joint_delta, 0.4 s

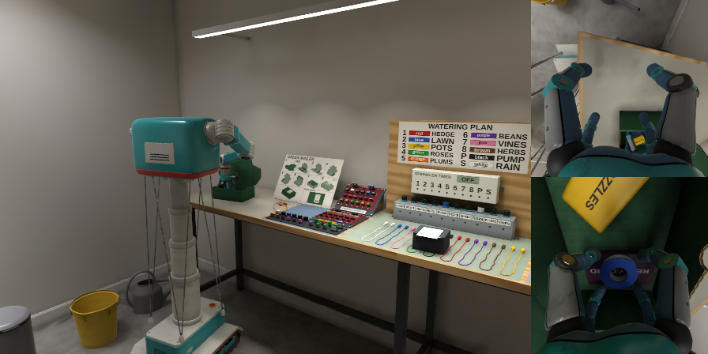R joints 67 8 -79 61 69 -75 -67, 457 1 885, 0 -1 -100, -69 72 0, 67, tips 0 -41 123, 40 0 123, 0 40 123, -40 0 123. L joints 49 52 -59 113 -112 90 110, 393 225 978, 0 -1 -100, 72 69 -1, 96, tips 0 55 123, 55 0 123, 0 -55 123, -55 0 123. Torso joints 586. Base. Camera -1539 -1338 1454, 87 46 -20, 46 -89 -2

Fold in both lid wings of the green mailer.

R523523509546517474521504t500499500i502500500m500502500r498500500 L500501501501501501500501t500500500r500500500
